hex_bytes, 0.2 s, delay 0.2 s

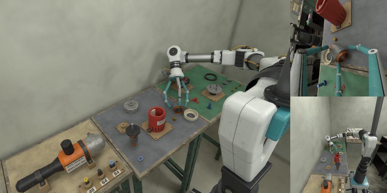R 159 631 733, 1 67 -75, -1 75 67, 79, tips 0 -46 199, 40 23 200, -39 23 200. Camera 662, -2 61 79, 100 2 0

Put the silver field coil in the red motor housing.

7FC804802800800800A648008728007957C480085E7C4800
